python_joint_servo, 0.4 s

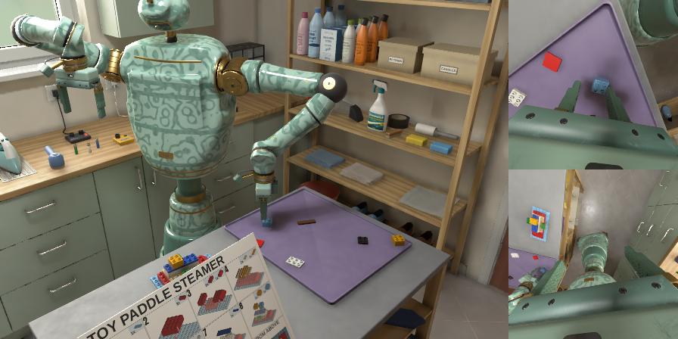R joints 126 25 -99 99 -96 111 -145, 403 -84 446, 0 0 -100, 0 -100 0, 110. L joints -15 94 -39 136 59 -59 6, 177 378 69, 1 0 -100, -95 -30 -1, 46. Torso joints 449. Base. Camera 1313 773 838, -83 -31 -45, -35 94 -1
right.servo_j([2.195, 0.441, -1.734, 1.728, -1.672, 1.934, -2.522])
right.gripper.move(0.110)
left.servo_j([-0.270, 1.640, -0.682, 2.374, 1.032, -1.038, 0.105])
left.gripper.move(0.046)
torso.move(0.449)
base.move(0.000, 0.000, 0.000)

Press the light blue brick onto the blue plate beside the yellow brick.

left.servo_j([-0.309, 1.640, -0.740, 2.336, 0.926, -0.951, 0.060])
